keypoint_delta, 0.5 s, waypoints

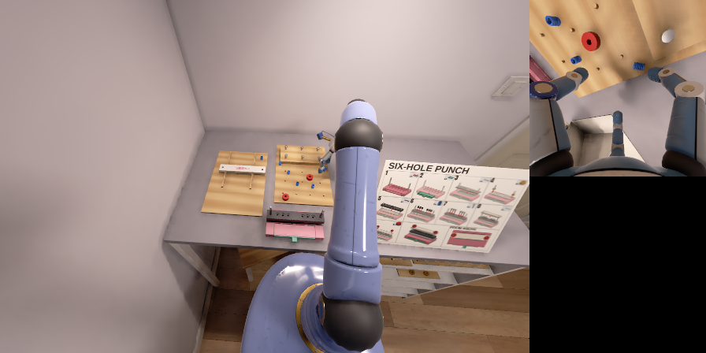R 279 641 552, -15 96 -22, 88 23 41, 93, tips 0 -55 146, 47 27 147, -47 28 147. Base. Head 5 52. Camera 703, 0 78 62, 100 0 0

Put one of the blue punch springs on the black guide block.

R479488502575526530472487536t500522500i480489500m520489500 E500499
